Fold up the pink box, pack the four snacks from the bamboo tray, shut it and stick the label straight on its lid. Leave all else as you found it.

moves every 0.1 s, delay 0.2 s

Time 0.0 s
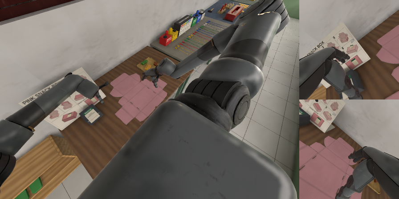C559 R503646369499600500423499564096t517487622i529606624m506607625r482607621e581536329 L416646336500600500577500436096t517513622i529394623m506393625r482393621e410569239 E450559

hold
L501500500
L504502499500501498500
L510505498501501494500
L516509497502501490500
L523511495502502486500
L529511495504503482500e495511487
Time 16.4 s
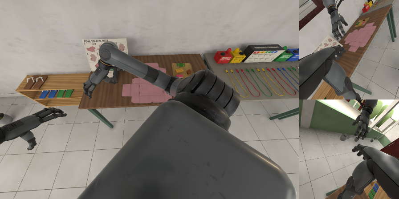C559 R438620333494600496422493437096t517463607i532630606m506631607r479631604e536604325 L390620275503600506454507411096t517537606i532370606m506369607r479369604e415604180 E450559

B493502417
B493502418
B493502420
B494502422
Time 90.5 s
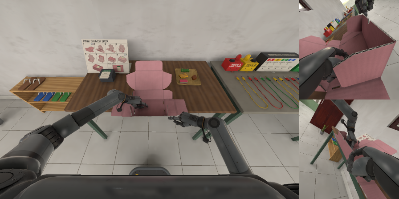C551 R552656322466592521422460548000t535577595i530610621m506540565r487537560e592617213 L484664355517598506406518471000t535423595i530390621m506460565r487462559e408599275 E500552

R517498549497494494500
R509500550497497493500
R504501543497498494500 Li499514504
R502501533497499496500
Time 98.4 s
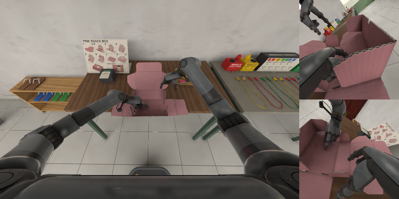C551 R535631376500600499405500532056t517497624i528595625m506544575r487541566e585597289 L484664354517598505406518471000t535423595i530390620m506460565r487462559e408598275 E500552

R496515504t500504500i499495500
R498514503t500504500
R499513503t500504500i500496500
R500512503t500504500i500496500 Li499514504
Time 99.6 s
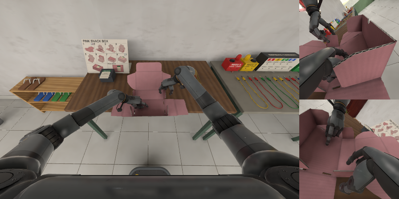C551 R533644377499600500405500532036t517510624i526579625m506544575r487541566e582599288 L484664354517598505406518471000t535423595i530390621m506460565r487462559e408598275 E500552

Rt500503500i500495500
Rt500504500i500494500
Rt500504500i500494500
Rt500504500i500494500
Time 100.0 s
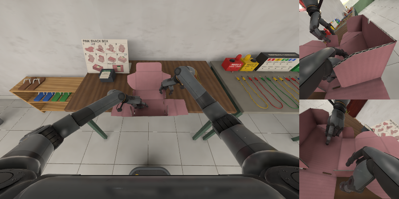C551 R533644377499600500405500532029t517513624i526573625m506544575r487541566e582599288 L484664355517598505406518471000t535423595i530390621m506460565r487462559e408598275 E500552

Rt500505500i500494500
Rt500505500i500494500
Rt500505500i500494500
Rt500505500i500494500
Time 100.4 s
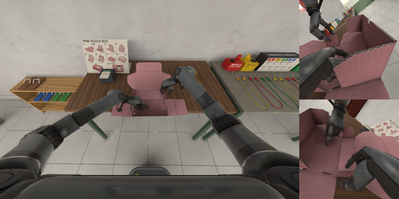C551 R533644377499600500405500532019t517519624i525565625m506544575r487541566e582599288 L484664355517598505406518471000t535423595i530390621m506460565r487462559e408598275 E500552

Rt500505500i500494500
Rt499505500i499494500
Rt499506500i499494500
Rt500506500i500493500
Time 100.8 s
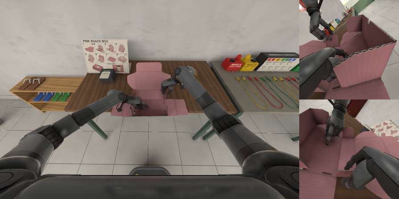C551 R533644377499600500405500532011t517524624i525559625m506544575r487541566e582599288 L484664355517598505406518471000t535423595i530390621m506460565r487462559e408598275 E500552

Rt500506500
Rt500506500
Rt500506500
Rt500506500i500499500
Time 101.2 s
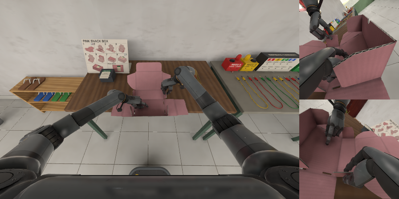C551 R533644377499600500405500532000t517532624i524551625m506544575r487541566e582599288 L484664355517598505406518471000t535423595i530390621m506460565r487462559e408598275 E500552

Rt500506500
Rt501505498i500494498
Rt502511495i499486494m500500498r500500498
R500503502t502518492i498480490m500500497r500500497
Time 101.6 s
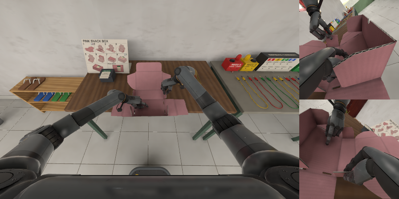C551 R533644377499600500405500532000t516536624i524551625m506544575r487541566e582599288 L484664355517598505406518471000t535423595i530390621m506460565r487462559e408598275 E500552

R498503495500505500500t503520492i499480490m500500497r500500497
R495504488500510500500m500500497r500500497
R493505484499512500500m500500497r500500497
R493508485499512500500m500500497r500500497
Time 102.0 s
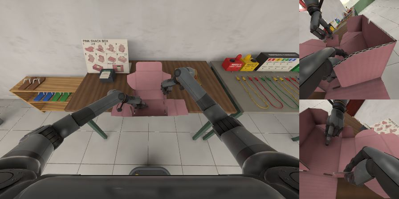C552 R532644375499600500407499537000t515537623i524548624m506544571r487541563e583601286 L484664354517598505406518471000t535423595i530390621m506460565r487462559e408598275 E500552

R492510486499512500500m500500497r500500497
R492512486499513500500
R492514487500513500500t506518493m500500497r500501497
R492514490500512500500
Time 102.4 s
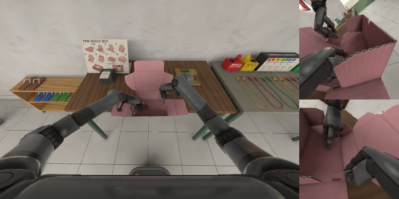C551 R529647367500600500417500556000t514538622i524549624m506544567r487541559e585609275 L484664354517598505406518471000t535423595i530390621m506460565r487462559e408598275 E500552

R495511494499507500500m500500497
R498508499498503500500t509518493m500501499r500501499
hold
hold
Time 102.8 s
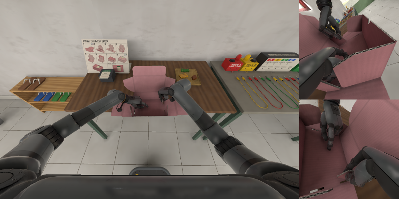C551 R527650364500600501424499565000t512538622i524548624m506545563r487542557e584613270 L484664355517598505406518471000t535423595i530390621m506460565r487462559e408599275 E500552

hold
R500507501
R500510501
R500513502
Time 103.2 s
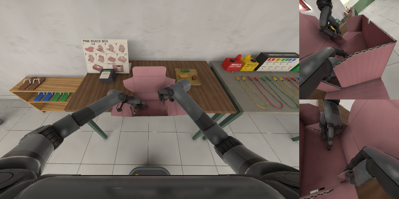C551 R527650364500600501424499565000t513538622i524548624m506545563r486542556e584613270 L484664355517598505406518471000t535423595i530390621m506460565r487462559e408598275 E500552

R501514502t510519493
R502515502
R502517502
R503517503t505519493 L499519499
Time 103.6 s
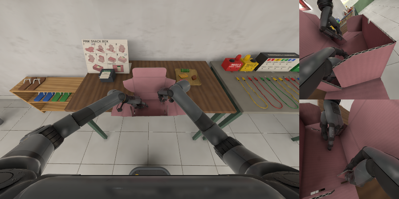C551 R526651364500600503424498565000t514537622i524548624m506545562r486542556e584613270 L484664355516598506406517470000t535423595i530390620m506460565r487462559e408599276 E500552

R503518503
hold
hold
L498520499
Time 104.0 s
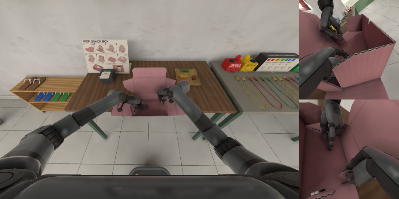C551 R526651364500600504424497565000t513537622i524548624m506545562r486542555e584614270 L484664355516598506406517470000t535423595i530390620m506460565r487462559e408599276 E500552

hold
L499518499
R504518503 L500508500i498516505
R504519503 L499495500
L496478500498500507500i498515504
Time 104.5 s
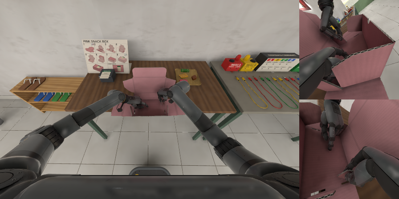C551 R526651364500600504424497565000t513537622i524548624m506545562r486542555e584614270 L484663355516599505406517470000t535423595i529390621m506460565r487462559e408598276 E500552

L493462501499498505500i499512503
R505519502 L491454502499497502500i500496499
L487454500499497501500i501490498
L477463495500496499500i501489497
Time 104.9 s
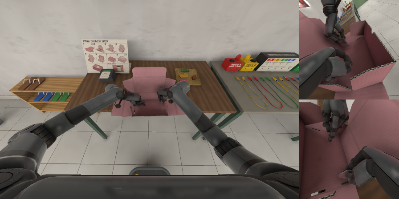C551 R526651364500600504424497565000t513537622i524548624m506545562r486542555e584614269 L481648353510599505406511467000t535423595i528405625m506460565r487462559e401592275 E500552

L466473491501495496500i501491497
L457486488501494494500i501494498
L454497485502494493500
L455505481504494492500e474481453
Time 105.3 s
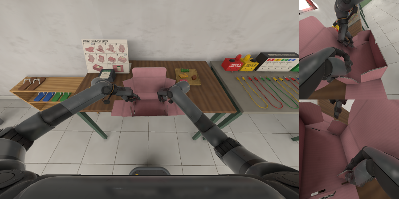C551 R526651364500600504424497565000t513537622i524548624m506545562r486542555e584614269 L467635348515599508409516461000t535423595i529391621m506460565r487462559e390585264 E500552

L457510476505493491500
L462516471505492489500
L468522467506492488500
L470525465507492489500
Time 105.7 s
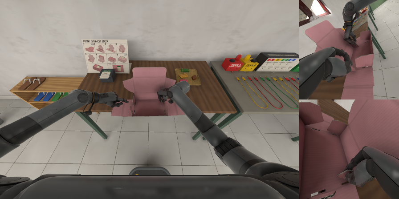C551 R526651364500600504424497565000t513537622i524548624m506545562r486543555e584614269 L451637339525596516416529455000t535423595i530390621m506460565r487462559e382579248 E500552

L471527465507492489500
L474531468507492489500
L478535470508492489500
L484534477507494491500
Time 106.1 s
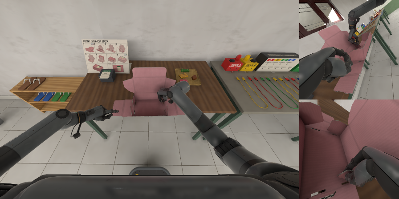C551 R526651364500600504424497565000t513537622i524548624m506545562r486543555e584614269 L437648321539586532430551450000t535423595i530390621m506460565r487462559e385586217 E500552

L490528485505496493500
L496517494
hold
L501502504499500500500
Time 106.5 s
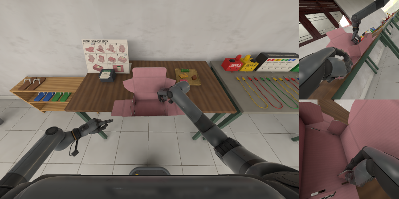C551 R526651364500600504424497565000t513537622i524548624m506545562r486543555e584614269 L433658313546578542439562450000t535423595i530390621m506460565r487462559e396597206 E500552

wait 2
Lt500507507
Lt497527522i500502501m500499503r500500502
Lt490561530i500504502m500499505r500499504
Lt485571521m500497508r500498506
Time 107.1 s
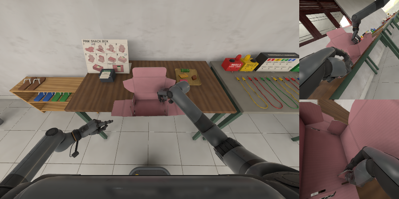C551 R526651364500600504424497565000t513537622i524548624m506545562r486543555e584614269 L433658313546578542440562450000t535427599i529390621m506460565r487462559e397598205 E500552

Lt486559506i500503502m500498506r500498506
L500502503t491536496m500498505
Lt495517496r500499502
hold
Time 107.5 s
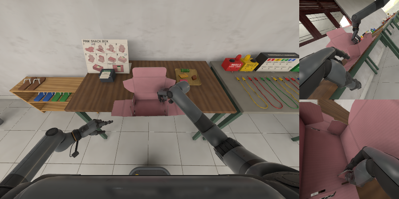C551 R526651364500600504424497565000t513537623i524548624m506545562r486543555e584614269 L433658313546578542440562450054t522496626i529394623m506457572r487461565e397598205 E500552

hold
hold
R505519503493500500500
R505519503492500500500
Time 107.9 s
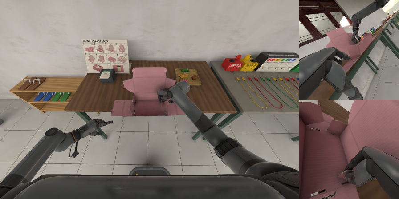C551 R526651364500600504424497565000t513537623i524548624m506545562r486543555e584614269 L432658313546578542440562450071t517512622i529395624m506457575r487460567e397598205 E500552

R505520503491500500500
R505520503491500500500
hold
hold
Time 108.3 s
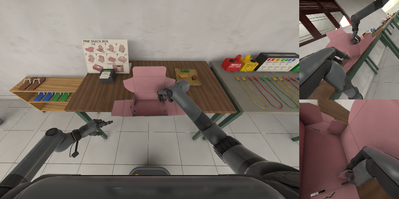C551 R525651365500600501424500565000t513537623i524548624m506545562r486543555e583613271 L432658313546578542440562450071t517512622i529395624m506457575r487460567e397598205 E500552

hold
Le493493503
R506520501 Le485486507
Le482481510
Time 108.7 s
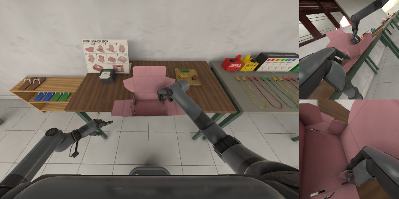C551 R525651365500600500424500565000t513537623i524548624m506545562r486543555e583613271 L433658313546578542440562450071t517512622i529395624m506457575r487460567e396597206 E500552

Le482480511
Le484482512
hold
hold
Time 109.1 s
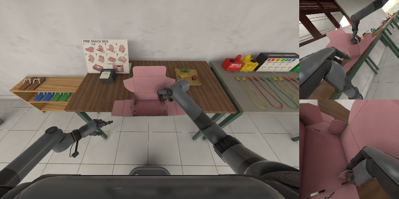C551 R526651364500600500424500565000t513537623i524548624m506545562r486543555e583613271 L433658313546578542440562450071t517512622i529395624m506457575r487460567e390591209 E500552

hold
L504514508502497498500
L507527513504495495500e530541496
L510537515505493492500e543553499
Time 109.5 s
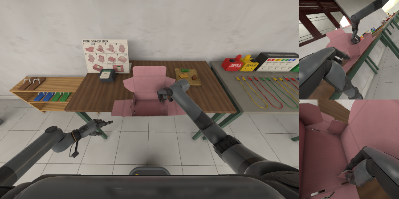C551 R526651364501600500424500565000t513537623i524548624m506545562r486543555e583613271 L433660314546577544441563450071t517512622i529395624m506457575r487460567e390591211 E500552

L512541518506492492500
L512539521505492493500
L509530525504494494500
L505517528
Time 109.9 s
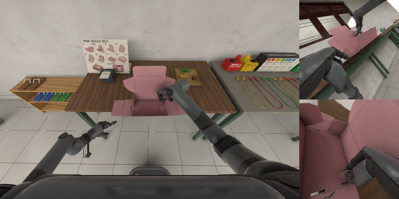C551 R526651364501600500424500565000t513537623i524548624m506545562r486543555e583613271 L437673320549568554453573451071t517512622i529395624m506457575r487460567e404607212 E500552

L501505530
L499492524e493498514
L499484517499501501500e487492506
L499477511497504503500
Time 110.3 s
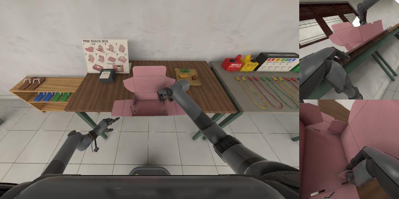C551 R526651364501600500424500565000t513537623i524548624m506545562r486543555e583613271 L438678330550564558458577451071t517512622i529395624m506457575r487460567e411616222 E500552

L500473509496507505500
L502471510494510507500
L504472512491512509500
L506472514490513511500i500498499
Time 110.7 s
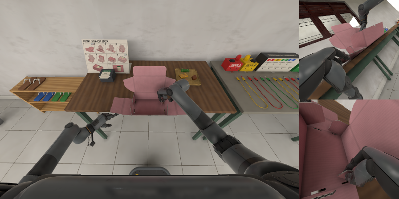C551 R526651364501600500424500565000t513537623i524548624m506545562r486543555e583613271 L438666334551571550448571452070t517513622i529396624m506457575r487460567e400608225 E500552

L508472514491514511500e468462530
L511472514491513512500i500496499e473461533
L514472516491512513500i500495499
L518473517491511514500
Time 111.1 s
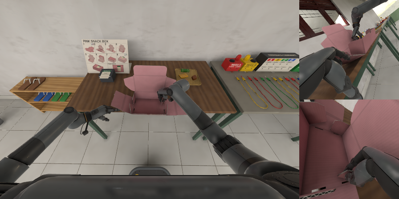C551 R526651364500600500424500565000t513537623i524548624m506545562r486543555e584613271 L441654338545584530429554455070t517513622i529397624m506457575r487460567e387592236 E500552

L521475517492509514500i500497499
L523478517493506513500
L525481516493503512500i500496498
L527485514494500510500
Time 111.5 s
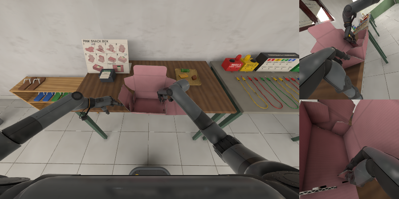C551 R526651364501600500424500565000t513537623i524548624m506545562r486543554e583613271 L448643343530594514414533461070t517513622i529396624m506457575r487460567e383579251 E500552

R504519501 L529490511496496508500i500494498
R503518501494499501500 L527498506500490501500i501491497
L524504501503485495500i501490496
R500517500 L521508497504483492500i501486495
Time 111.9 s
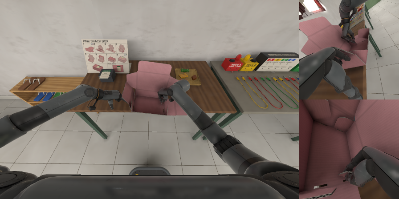C551 R526652364500600499425501566000t512536623i523547624m506545562r486543555e583613271 L456638346518598510412521457068t517513622i528401626m506457575r487460567e383575258 E500552

L521508496505483492500i502483494
L521509495505483493500i502480493
R499517499 L520509495505482495500i502478492
L517509496505481495500i502476491
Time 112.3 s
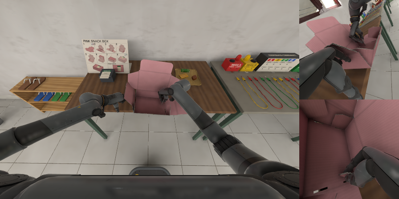C551 R527652365500600498425501566000t511535623i523545623m506545562r486543556e584612272 L464640343525594523430534437066t517513622i528405627m506457575r487460567e384584249 E500552

R498517497 L516508496505481496500i502475490
L516509497504481497500i503474489
L516509497503480498500i502478489
R497517498 L518508497502480500500i502479489
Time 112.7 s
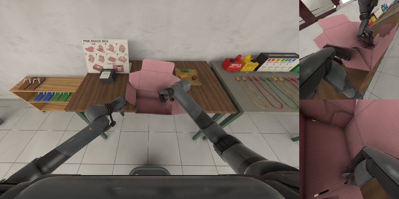C551 R528653365500600498425501566000t510534623i523544623m506545563r486543556e584612271 L469642341523590538453544423069t517513622i529397625m506457575r487460567e402609229 E500552

R497517498 L519507498500481501500
R497517497 L518507499499482501500
R497518497 L517507499498482502500i501490494e557511486
L518507499498482503500i501493496e544505493
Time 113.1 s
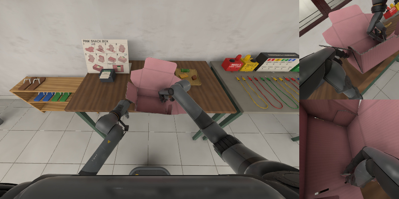C551 R528653365499600498425501566000t509534623i523544622m506545564r486543556e583612272 L472642339514588546477548416075t517513622i530387620m506457575r487460567e425621216 E500552

L516507499498484503500i500498499e534502497
L511507500497491502500i500502501e519501500
R495517498 L506506502497497503500i499506503e506501502
Li499509504
